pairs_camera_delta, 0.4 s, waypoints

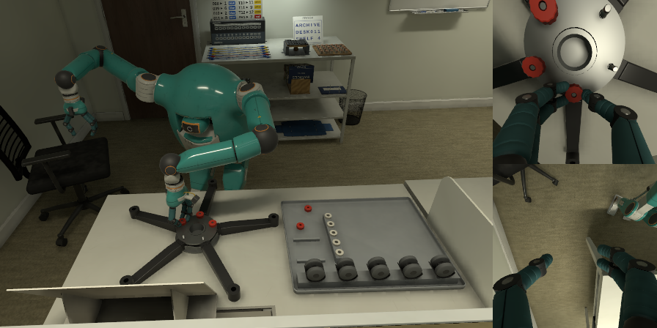R -706 -138 1445, 3 83 56, 100 -5 2, 67, tips 0 -43 145, 12 41 147, -12 42 147. L -225 196 1164, 3 83 56, -44 51 -74, 16, tips 0 18 145, 12 -16 147, -12 -16 146. Base. Camera 872, -3 -82 -56

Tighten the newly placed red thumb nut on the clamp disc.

R: position x=+0 y=+0 z=+0 grip=+1 thumb thumb_x=+0 thumb_y=+0 thumb_z=+0 index index_x=+0 index_y=+0 index_z=+0 middle middle_x=+0 middle_y=+0 middle_z=+0 | L: position x=-1 y=+4 z=+5 rotation rx=+1.6 ry=+41.7 rz=+28.4 grip=-15 thumb thumb_x=+0 thumb_y=-36 thumb_z=-23 index index_x=+0 index_y=+31 index_z=-16 middle middle_x=+0 middle_y=+28 middle_z=-14 | base forward=+0 left=+0 turn_left=+0.0
